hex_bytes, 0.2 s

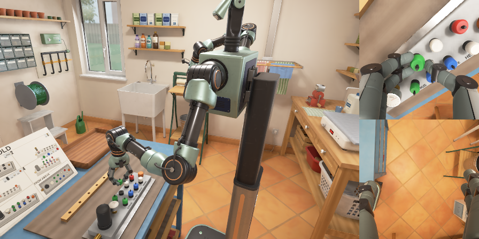R 62 302 1422, -29 90 32, 15 -29 94, 126, tips 0 -75 146, 12 74 147, -12 74 147. L -252 635 760, -3 100 3, 87 1 49, 14, tips 0 15 145, 12 -16 147, -12 -15 146. Base. Camera 745, 1 39 92, 100 -3 0

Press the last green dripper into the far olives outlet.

8008008008008008000008008008008008008008008008007687D780E7D37BA7FBFFE80080D80D8007F380D8007F380D800800800
